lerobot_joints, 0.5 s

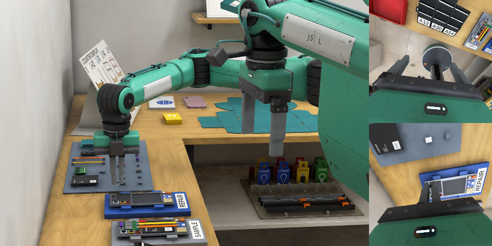R joints 86 54 -89 98 88 -88 143, 604 -325 66, -1 0 -100, -99 16 1, 7. L joints 126 48 -95 116 121 -100 69, 449 202 333, 0 0 -100, 0 -100 0, 110. Torso joints 547. Camera 845 1102 649, -27 -92 -29, -96 27 1
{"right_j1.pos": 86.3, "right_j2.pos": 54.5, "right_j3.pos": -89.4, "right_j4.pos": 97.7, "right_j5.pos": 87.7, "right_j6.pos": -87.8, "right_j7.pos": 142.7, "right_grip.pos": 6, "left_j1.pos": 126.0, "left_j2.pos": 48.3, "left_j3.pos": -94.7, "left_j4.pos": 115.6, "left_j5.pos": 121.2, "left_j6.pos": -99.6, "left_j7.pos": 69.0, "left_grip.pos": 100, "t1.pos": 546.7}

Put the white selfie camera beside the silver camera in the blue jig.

{"right_j1.pos": 84.0, "right_j2.pos": 49.1, "right_j3.pos": -89.1, "right_j4.pos": 95.0, "right_j5.pos": 85.9, "right_j6.pos": -86.5, "right_j7.pos": 145.4, "right_grip.pos": 4, "left_j1.pos": 126.0, "left_j2.pos": 48.4, "left_j3.pos": -94.6, "left_j4.pos": 115.7, "left_j5.pos": 121.3, "left_j6.pos": -99.6, "left_j7.pos": 69.0, "left_grip.pos": 100, "t1.pos": 546.8}
